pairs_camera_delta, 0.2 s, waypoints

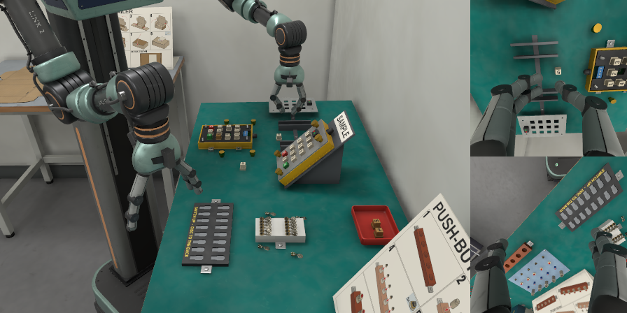R -134 89 761, 4 84 54, 70 -41 59, 126, tips 0 -75 146, 12 74 147, -12 74 147. L 168 -151 1266, 4 84 53, -99 -4 15, 19, tips 0 18 145, 12 -17 146, -12 -17 147. Base. Camera 679, -4 -84 -54

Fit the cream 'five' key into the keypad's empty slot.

R: position x=+0 y=+0 z=+0 rotation rx=+0.0 ry=+0.0 rz=-0.1 | L: position x=-24 y=+50 z=+47 rotation rx=-0.2 ry=-3.0 rz=-1.8 grip=-1 thumb thumb_x=+0 thumb_y=+0 thumb_z=+0 index index_x=+0 index_y=+0 index_z=+0 middle middle_x=+0 middle_y=+0 middle_z=+0 | base forward=+0 left=+0 turn_left=+0.0
